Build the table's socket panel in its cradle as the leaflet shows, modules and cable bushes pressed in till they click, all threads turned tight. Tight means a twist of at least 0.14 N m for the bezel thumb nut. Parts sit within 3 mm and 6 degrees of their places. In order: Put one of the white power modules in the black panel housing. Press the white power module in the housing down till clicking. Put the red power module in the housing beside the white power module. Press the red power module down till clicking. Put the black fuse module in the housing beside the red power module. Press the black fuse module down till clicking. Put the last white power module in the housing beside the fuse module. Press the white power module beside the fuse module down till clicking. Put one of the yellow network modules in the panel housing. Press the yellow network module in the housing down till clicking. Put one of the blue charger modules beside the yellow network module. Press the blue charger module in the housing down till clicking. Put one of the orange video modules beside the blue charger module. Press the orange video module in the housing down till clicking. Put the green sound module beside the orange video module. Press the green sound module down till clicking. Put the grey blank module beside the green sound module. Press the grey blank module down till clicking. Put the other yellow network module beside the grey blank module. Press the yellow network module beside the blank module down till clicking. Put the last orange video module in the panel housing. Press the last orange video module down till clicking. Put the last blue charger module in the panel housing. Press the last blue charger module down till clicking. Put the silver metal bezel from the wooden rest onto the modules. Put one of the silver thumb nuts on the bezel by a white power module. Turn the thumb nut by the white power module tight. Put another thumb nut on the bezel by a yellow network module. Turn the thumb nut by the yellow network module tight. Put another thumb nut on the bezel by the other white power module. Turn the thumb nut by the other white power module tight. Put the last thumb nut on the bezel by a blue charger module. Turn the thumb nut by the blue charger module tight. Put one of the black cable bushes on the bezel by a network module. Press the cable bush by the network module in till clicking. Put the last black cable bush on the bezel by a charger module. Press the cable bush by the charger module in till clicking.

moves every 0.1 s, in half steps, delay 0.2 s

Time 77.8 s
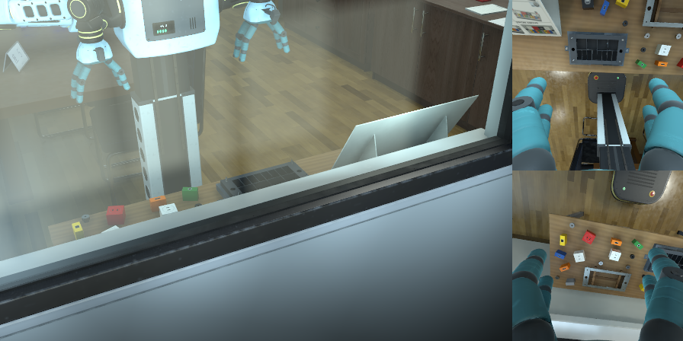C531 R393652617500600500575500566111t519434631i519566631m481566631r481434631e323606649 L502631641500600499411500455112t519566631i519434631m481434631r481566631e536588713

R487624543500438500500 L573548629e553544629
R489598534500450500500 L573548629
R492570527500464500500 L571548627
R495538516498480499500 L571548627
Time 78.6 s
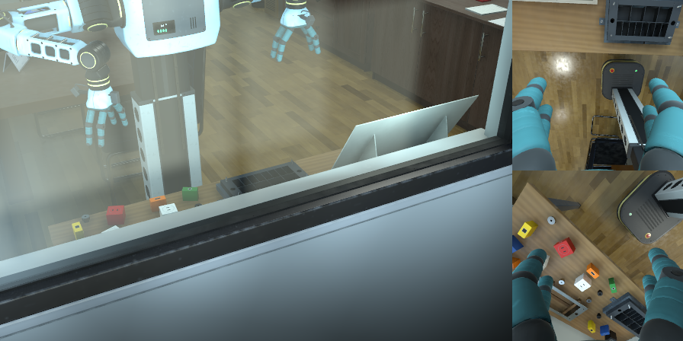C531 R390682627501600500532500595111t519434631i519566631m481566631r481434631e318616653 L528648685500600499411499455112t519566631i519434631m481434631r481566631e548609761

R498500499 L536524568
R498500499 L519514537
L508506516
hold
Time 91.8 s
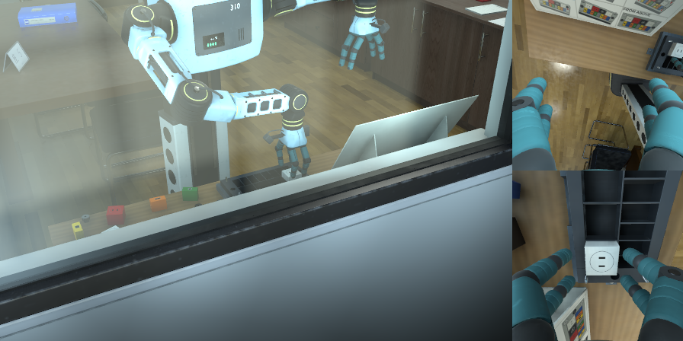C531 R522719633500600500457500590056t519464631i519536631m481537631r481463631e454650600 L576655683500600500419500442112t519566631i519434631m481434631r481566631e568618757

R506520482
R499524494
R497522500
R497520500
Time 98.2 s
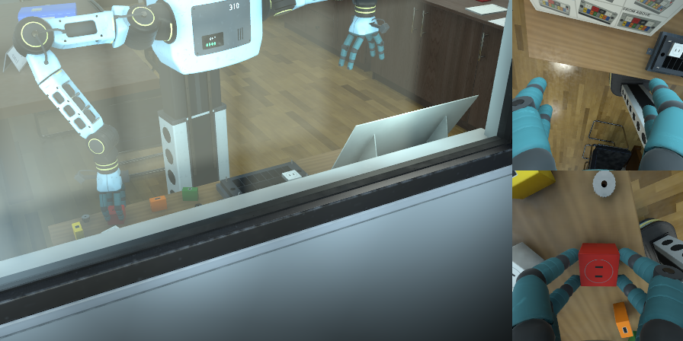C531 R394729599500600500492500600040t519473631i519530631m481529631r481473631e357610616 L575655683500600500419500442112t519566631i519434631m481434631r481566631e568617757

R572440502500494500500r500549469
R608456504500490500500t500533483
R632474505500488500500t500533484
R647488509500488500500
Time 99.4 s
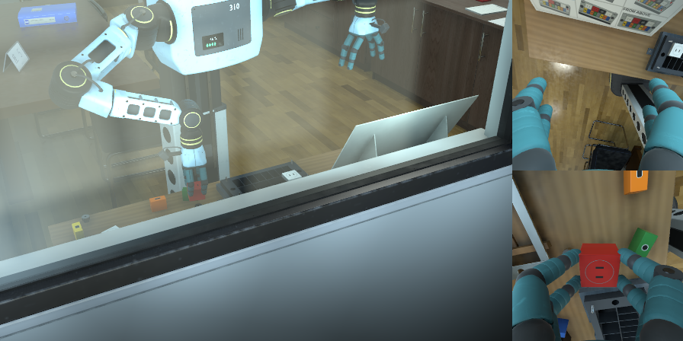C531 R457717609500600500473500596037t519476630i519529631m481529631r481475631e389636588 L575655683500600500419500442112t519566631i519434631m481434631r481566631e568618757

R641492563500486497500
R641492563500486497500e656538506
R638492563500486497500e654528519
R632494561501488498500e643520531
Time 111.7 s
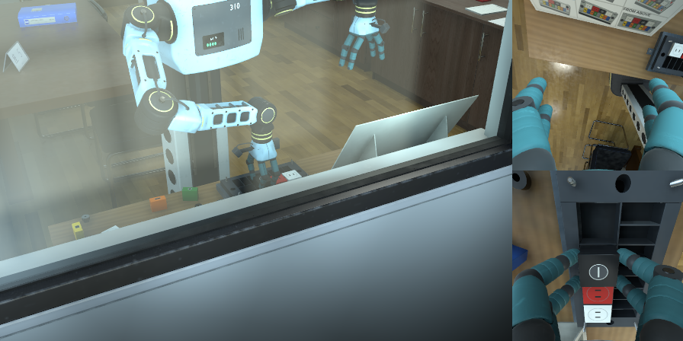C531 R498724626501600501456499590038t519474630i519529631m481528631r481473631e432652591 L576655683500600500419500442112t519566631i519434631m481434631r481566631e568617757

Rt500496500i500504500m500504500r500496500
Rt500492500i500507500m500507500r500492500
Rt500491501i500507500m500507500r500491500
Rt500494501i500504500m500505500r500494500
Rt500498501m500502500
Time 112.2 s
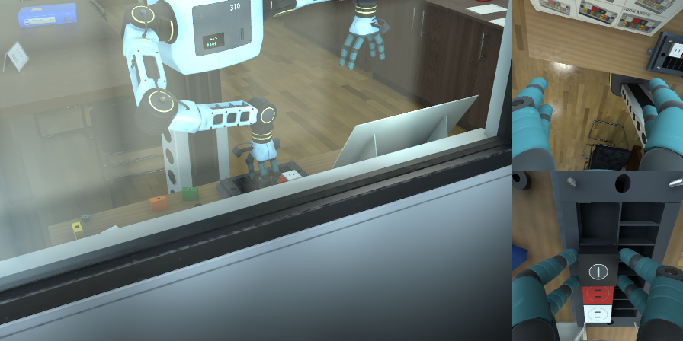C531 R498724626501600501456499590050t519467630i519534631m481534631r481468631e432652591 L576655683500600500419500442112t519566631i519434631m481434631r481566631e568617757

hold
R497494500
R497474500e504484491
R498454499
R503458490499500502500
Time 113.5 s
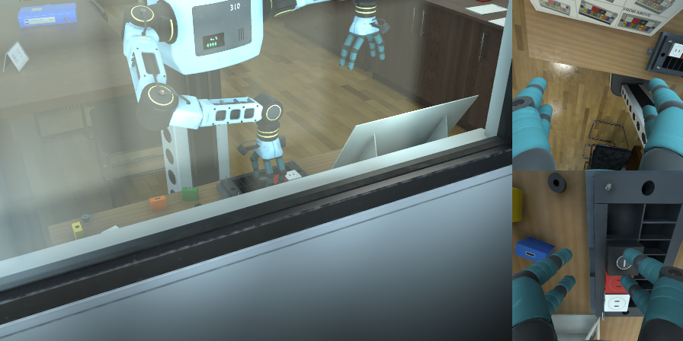C531 R502721618500600500456500590057t519464631i519537631m481537631r481463631e434648589 L576655683500600500419500442112t519566631i519434631m481434631r481566631e568618757

R497526500i500499501m500499500
R498530499
R498534499
R497526500
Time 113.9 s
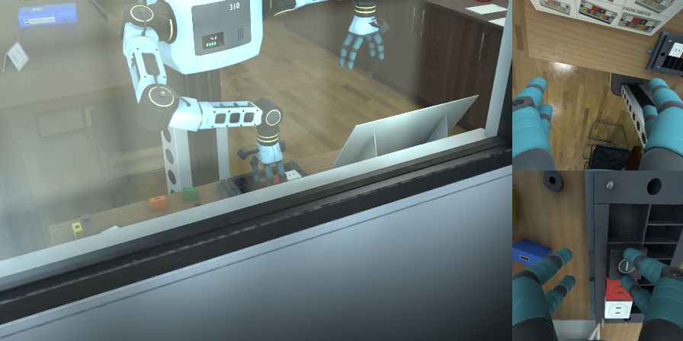C531 R502724618499600501456499590057t519464631i519537630m481537630r481463631e434649590 L575655684500600500419500442112t519566631i519434631m481434631r481566631e568617757

hold
hold
Ri500500502m500500502
hold
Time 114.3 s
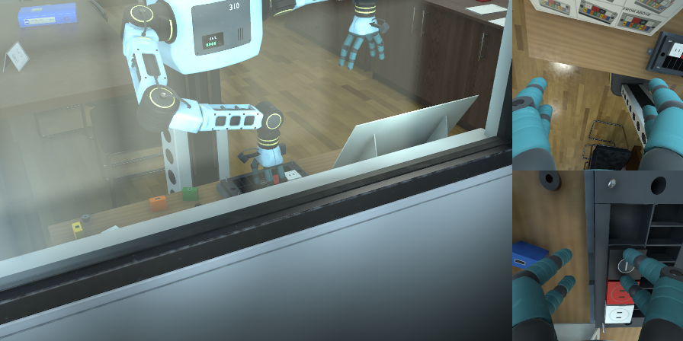C531 R502724618499600502456498590056t519464631i519536630m481536630r481463631e434649590 L575655684500600500419500442112t519566631i519434631m481434631r481566631e568617757

R497516500t500495500i500506502m500506502r500495500
R497502500i500507502m500507502
R494486498494502498500i500508502m500508502
R479478494494506498500i500508501m500508501
R458472486497512498500
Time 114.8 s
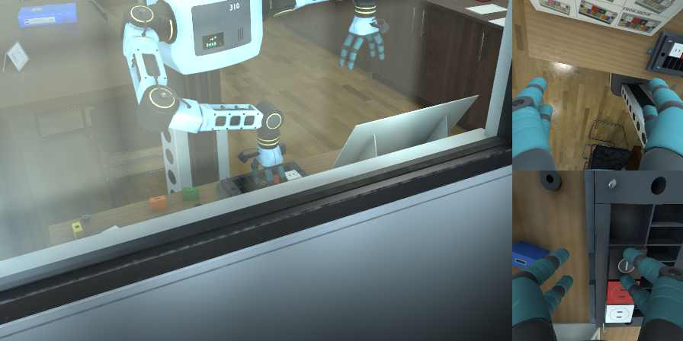C531 R502724618499600502456498590064t519459631i519540632m481539632r481459631e434649590 L576655683500600500419500442112t519566631i519434631m481434631r481566631e568618757

R425480470498524499500i500500499m500500499
R396490455498534499500i500498499
R374498444500542500500m500498499
R364502441500546500500
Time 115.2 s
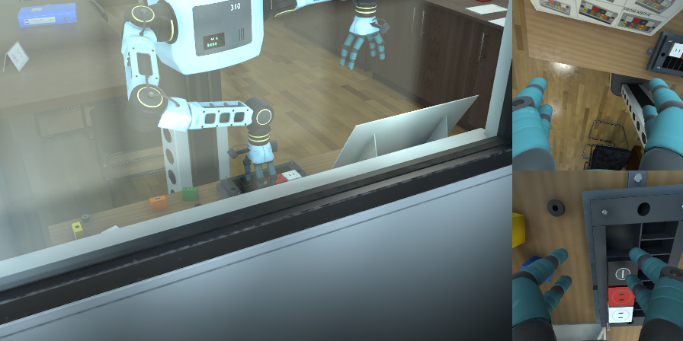C531 R488720612501600500471500596067t519459631i519542632m481542632r481459631e422647586 L576655683500600500419500442112t519566631i519434631m481434631r481566631e568618757

R361502439500548500500e360456506
R358504439500548503500
R358502439500548503500
R358504439500548503500
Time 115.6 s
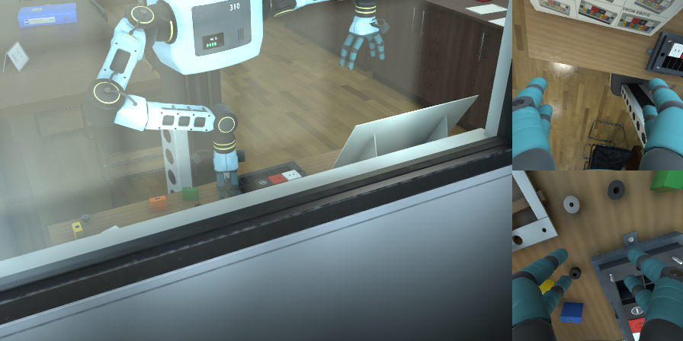C531 R467720603501600500496500600066t519459631i519542631m481542631r481459631e396640587 L575655683500600500419500442112t519566631i519434631m481434631r481566631e568617757

R358502439499548502500
R358502439499550502500
R358502439499550502500
R358504439500548500500
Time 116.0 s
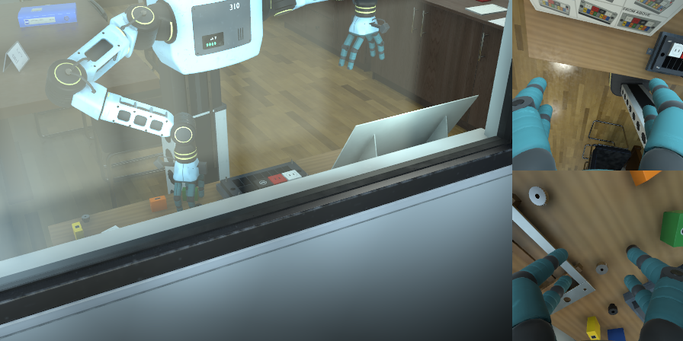C531 R442721592500600500526500597066t519459631i519541631m481542631r481459631e375629595 L575655683500600500419500442112t519566631i519434631m481434631r481566631e568617757

R361504439500548500500
R362502440500548500500
R368504442499546502500
R380508449499540502500
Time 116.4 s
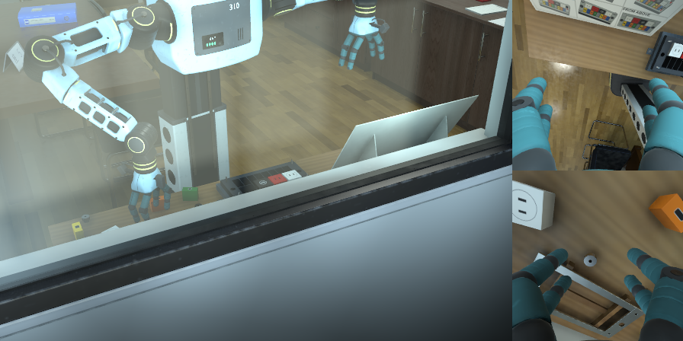C531 R417722581501600500554500584066t519459631i519542631m481542631r481459631e363618605 L575655683500600500419500442112t519566631i519434631m481434631r481566631e568617757

R406514461499530502500
R437518474499520502500
R465514486
hold
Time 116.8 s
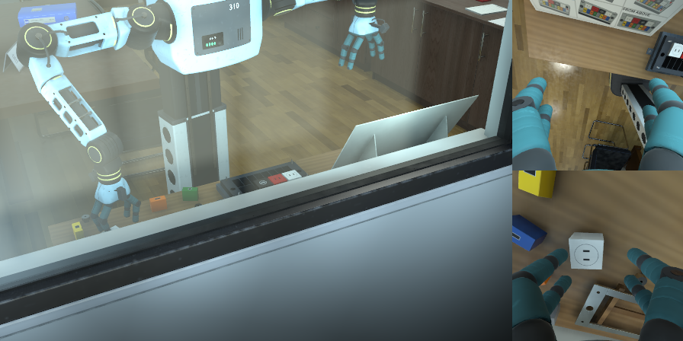C531 R399724573500600500570500572066t519459631i519542631m481542631r481459631e361613609 L575655683500600500419500442112t519566631i519434631m481434631r481566631e568617757

hold
hold
hold
hold
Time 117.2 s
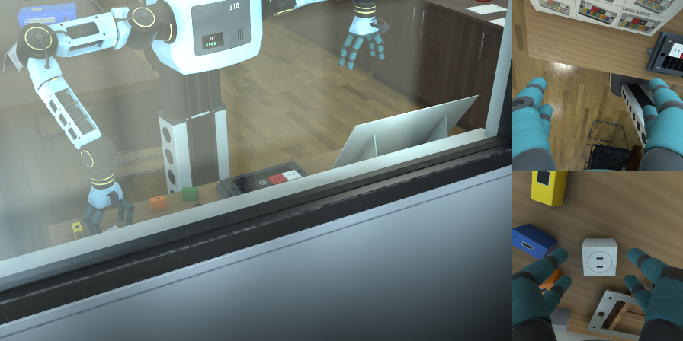C531 R398725572500600499571501571066t519459631i519542631m481542631r481459631e361614609 L575655683500600500419500442112t519566631i519434631m481434631r481566631e568617757

R502500504
hold
hold
R500498503
hold
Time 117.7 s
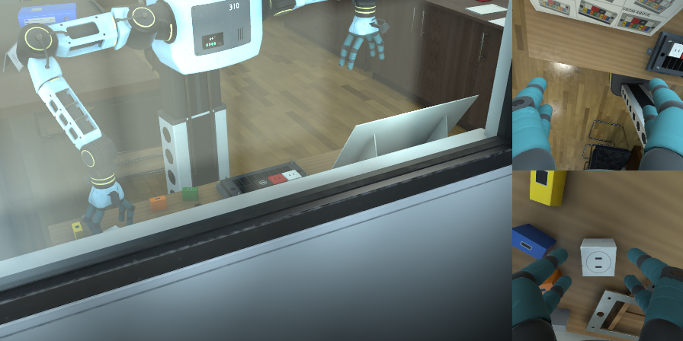C531 R398725572500600500571501571066t519459631i519542631m481542631r481459631e361614609 L575655683500600500419500442112t519566631i519434631m481434631r481566631e568617757

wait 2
R500510503t500505500i500496500m500495500r500506501
R499522504
R499528504t500505500i500496500m500495500r500505500
R499524502t500505500i500495500m500495500r500505500
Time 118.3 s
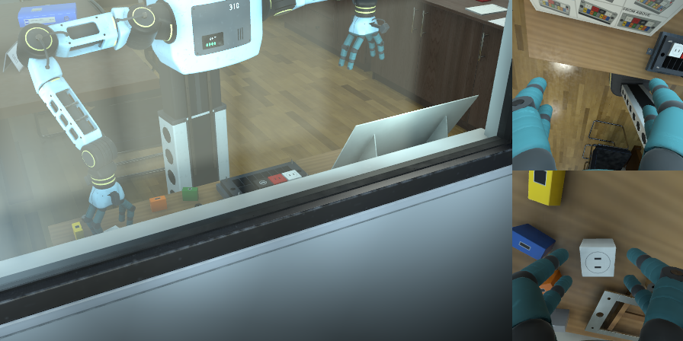C531 R398727573500600500571500571061t519462631i519539631m481539631r481462631e361614608 L575655683500600500419500442112t519566631i519434631m481434631r481566631e568617757

R500514500500500500500t500505500i500495500m500495500r500505500
Rt500505500i500495500m500495500r500505500
R499500502t500505500i500495500m500495500r500505500
Rt500505500i500495500m500495500r500505500
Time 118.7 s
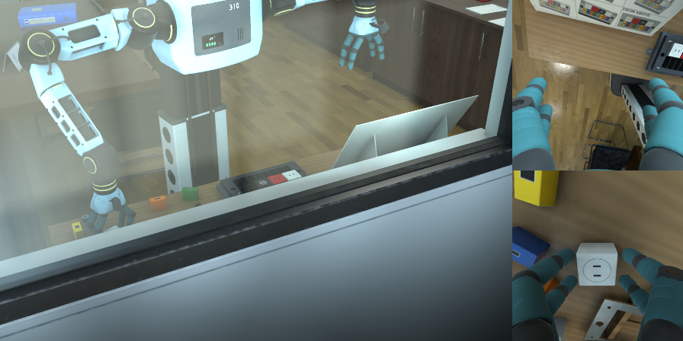C531 R398730573500600500571500571050t519468631i519534631m481534631r481467631e362616606 L575655683500600500419500442112t519566631i519434631m481434631r481566631e568617757

Rt500505500i500495500m500495500r500505500
Rt500505500i500494500m500495500r500506500
Rt500506499i500490498m500491498r500509498
R499496502t500519493i500470489m500470489r500530489
R500476503t500531486i500454476m500454476r500545475
R504450505500498500500t500534483i500450470m500450470r500549469e482478524
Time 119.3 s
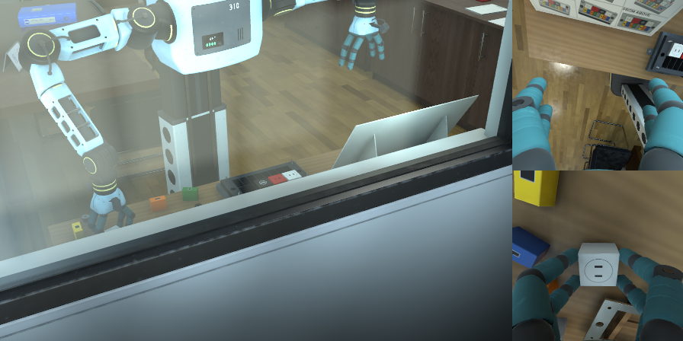C531 R398730573500600500571500571040t519473631i519530632m481529631r481472631e362616606 L575655683500600500419500442112t519566631i519434631m481434631r481566631e568617757

R519426512501488498500e477472533
R536416522501478498500r500547470
R568426539501466498500i500450469m500450469
R594446555500458500500
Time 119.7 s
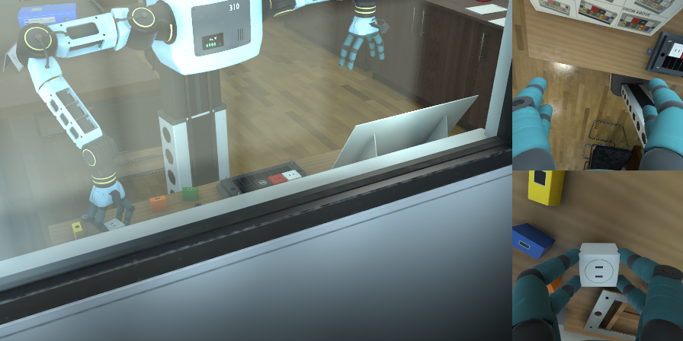C531 R400721574500600500568500573037t519475630i519529631m481528631r481474631e359612612 L575655683500600500419500442112t519566631i519434631m481434631r481566631e568617757

R617470567500452500500
R631486572500448500500
R637496577501446498500
R637498577501446498500
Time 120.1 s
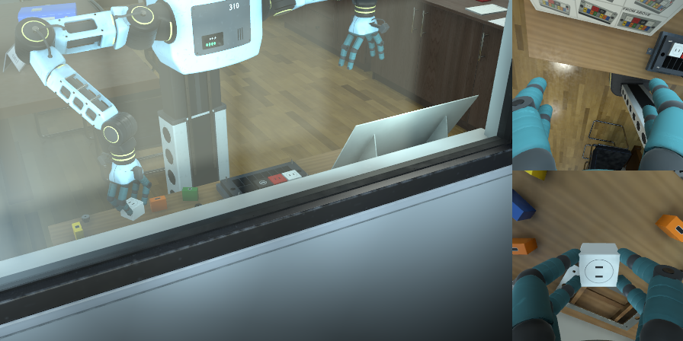C531 R417712583500600499547501588037t519475630i519529631m481528631r481474631e361614608 L575655683500600500419500442112t519566631i519434631m481434631r481566631e569617757

R637498577501446498500
R637498577500446500500
R639498579501448498500e618580432
R639498579501448498500
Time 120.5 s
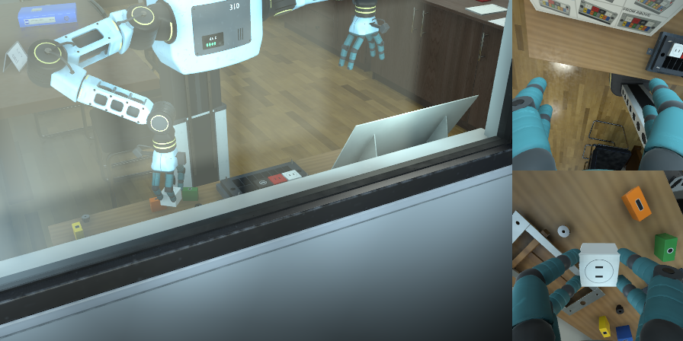C531 R441712596500600500515500599037t519475630i519529631m481528631r481474631e374628595 L575655683500600500419500442112t519566631i519434631m481434631r481566631e568617757

R637498577501448498500
R634500578500448497500
R627504574500450497500
R615510568500454497500e638540497
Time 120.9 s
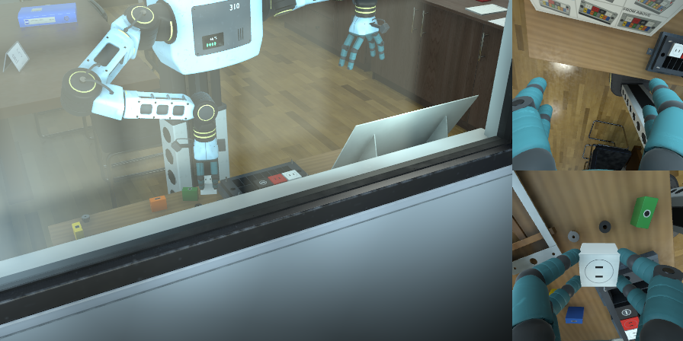C531 R466712609499600500483500599037t519475630i519529631m481528631r481474631e399641586 L575655683500600500419500442112t519566631i519434631m481434631r481566631e568617757

R585522550501468498500
R553530533501482498500
R523524515500492497500
R505512506
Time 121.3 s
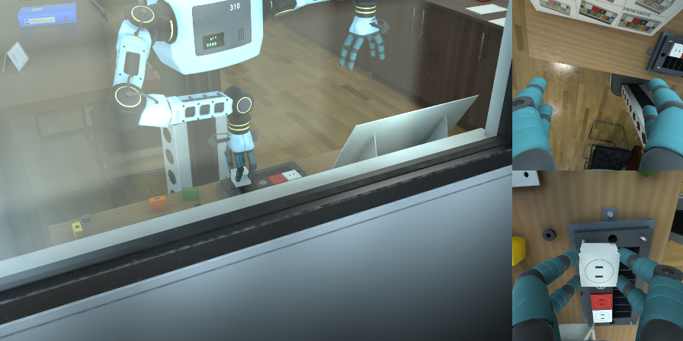C531 R486714620499600500459500591037t519475630i519529631m481528631r481474631e419647586 L576655683500600500419500442112t519566631i519434631m481434631r481566631e568617757

hold
hold
hold
hold
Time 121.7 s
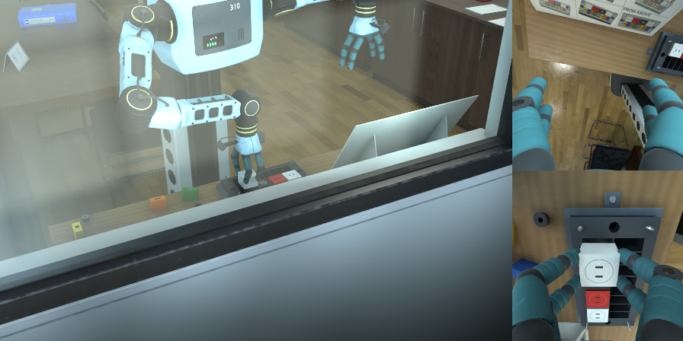C531 R488717622500600500457500590037t519475630i519529631m481528631r481474631e420648587 L575655683500600500419500442112t519566631i519434631m481434631r481566631e568617757

hold
R496500499
hold
hold
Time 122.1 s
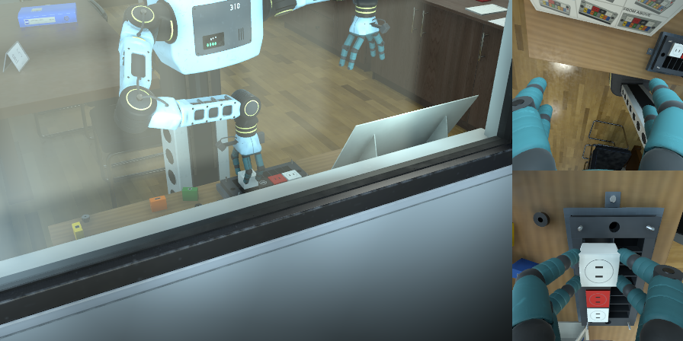C531 R488717621501600500457500590037t519475630i519529631m481528631r481474631e420648587 L576655683500600500419500442112t519566631i519434631m481434631r481566631e568617757

R496498499t500532485r500547471
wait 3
R498504499500498503500
R501510498502498504500
R501516498
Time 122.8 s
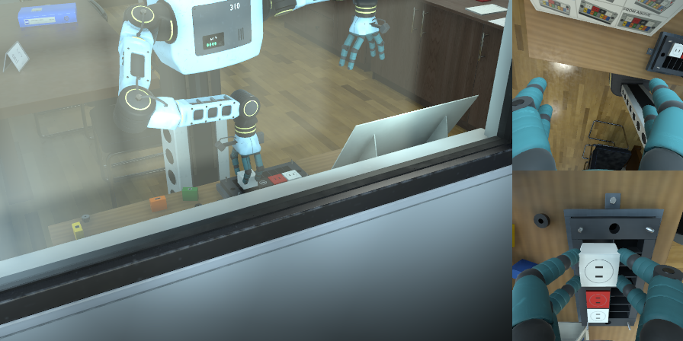C531 R487717621501600500457500590037t519475630i519529631m481528631r481474631e420648587 L576655683500600500419500442112t519566631i519434631m481434631r481566631e568617757

R500520500
R497522500
R496524502
R497524500
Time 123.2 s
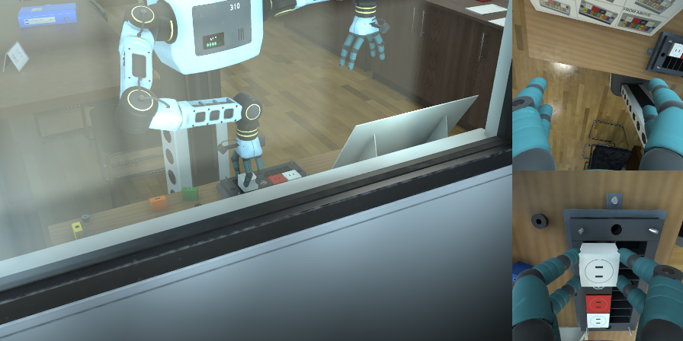C531 R488720621498600501456499590037t519475630i519529631m481528631r481474631e421649588 L576655683500600500419500442112t519566631i519434631m481434631r481566631e568617757

R497522500
R497516500
hold
hold
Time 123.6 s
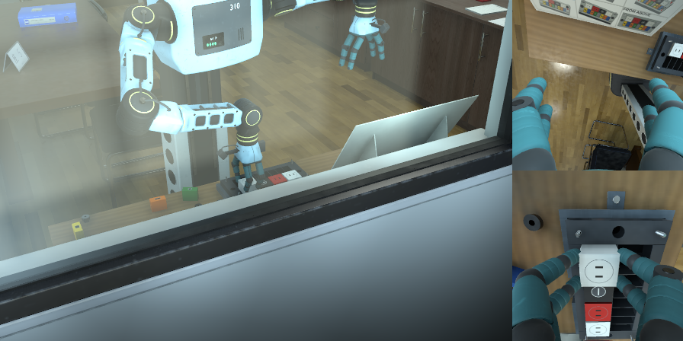C531 R488724621499600501456499590037t519475630i519529631m481528631r481474631e421651589 L576655683500600500419500442112t519566631i519434631m481434631r481566631e568617757

hold
hold
Rt500525490i500459480m500459480r500538481
Rt500509498i500485496m500485496r500514496
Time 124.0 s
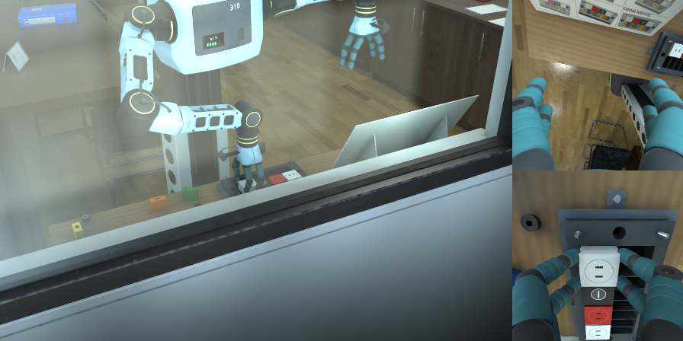C531 R488725621499600501456499590040t519474630i519530631m481530631r481473631e421651589 L576655683500600500419500442112t519566631i519434631m481434631r481566631e568617757

Rt500499500i500501500m500501500r500499500
Rt500497500i500503500m500503500r500497500
Rt500495500i500505500m500505500r500495500
Rt500490500i500508500m500508500r500491500
Rt500491501i500506500
Rt500495501i500502500m500503500
Rr500498500
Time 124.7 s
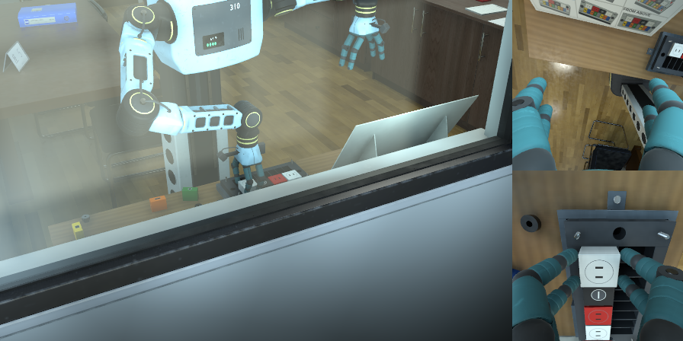C531 R488725621499600501456499590053t519467630i519536631m481535631r481467631e421651589 L576655683500600500419500442112t519566631i519434631m481434631r481566631e568617757

hold
hold
R497474500
R498454499
R503456490498500499500
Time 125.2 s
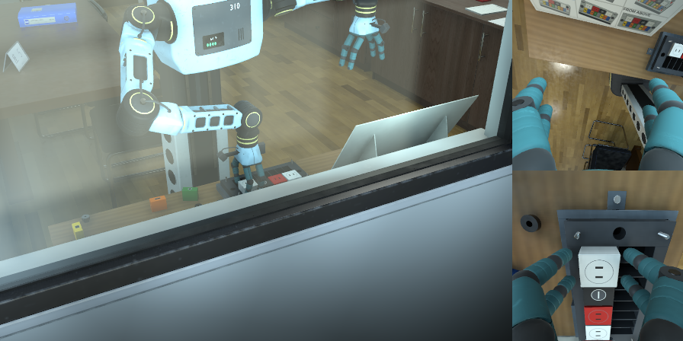C531 R488725621499600501456499590057t519464631i519537631m481537631r481464631e421651588 L576655683500600500419500442112t519566631i519434631m481434631r481566631e568617757

R507474478
R516490462
R520496455
R515512464
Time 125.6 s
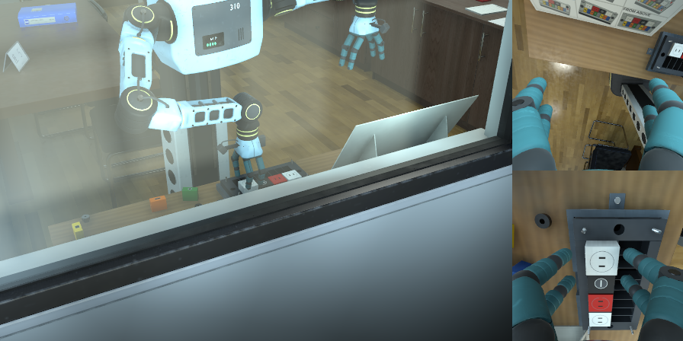C531 R489718619499600500456499590057t519464631i519537631m481537631r481464631e421648587 L576655683500600500419500442112t519566631i519434631m481434631r481566631e568617757

R506526482
R498530496
R497526500
R497522500
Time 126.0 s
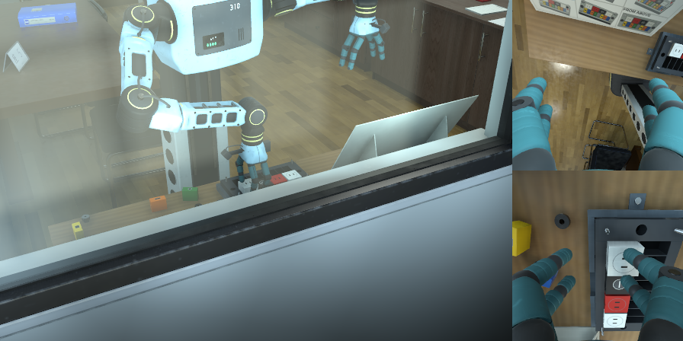C531 R491721613499600501456499590057t519464631i519537631m481537631r481464631e422648587 L576655683500600500419500442112t519566631i519434631m481434631r481566631e568617757

R497524500m500499500
R498530499
R497534498497500498500m500499501
hold
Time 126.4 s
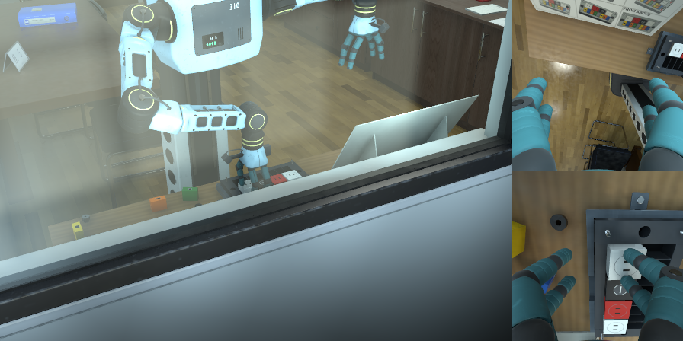C531 R491723613499600502456498590056t519464631i519537630m481537630r481464631e422649588 L575655684500600500419500442112t519566631i519434631m481434631r481566631e568617757

Ri500499501
hold
R497518500m500499502
Ri500499502m500499502
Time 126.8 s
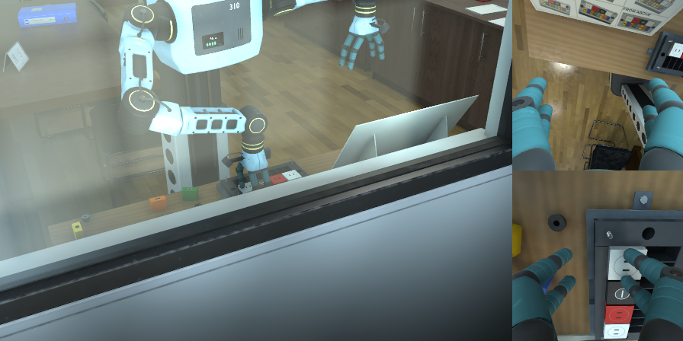C531 R491724613499600502456497590057t519464631i519537630m481537630r481464631e422650588 L575655684500600500419500442112t519566631i519434631m481434631r481566631e568617757

R497516500t500505500i500494501m500494501r500505500
R497500500i500495501m500495501
R498484496t500505500
R503476480494506498500t500503500i500495500m500495500r500504500
R509474459497512498500t500503500r500503500
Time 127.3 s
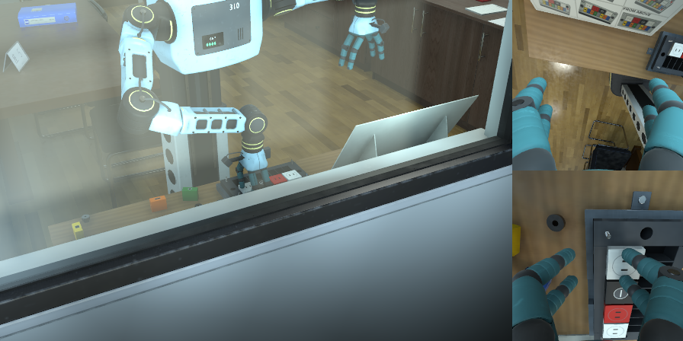C531 R491724613499600502456498590049t519468631i519533631m481534631r481468631e422649588 L576655683500600500419500442112t519566631i519434631m481434631r481566631e568617757

R517484425498524499500t500509498i500488498m500488498r500512498e503480490
R526496397498536499500t499500500i500499500m500498500r500501500
R532506379498542499500
R532512379498542499500t500496501
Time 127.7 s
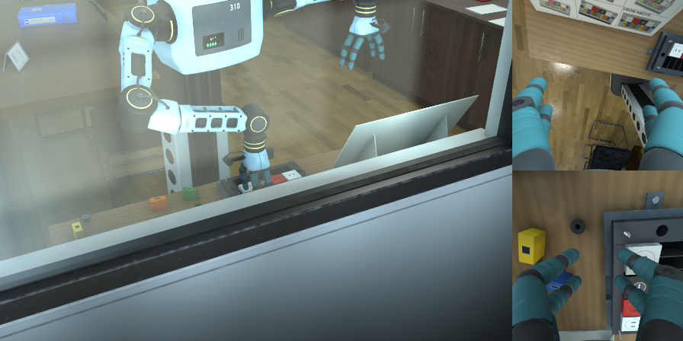C531 R494721602499600501467499595035t519474630i519526630m481526630r481475630e422647586 L575655683500600500419500442112t519566631i519434631m481434631r481566631e568618757

R523520404498532499500i500502500
R514522435498520499500
R504516468498510499500m500501500
R501508488
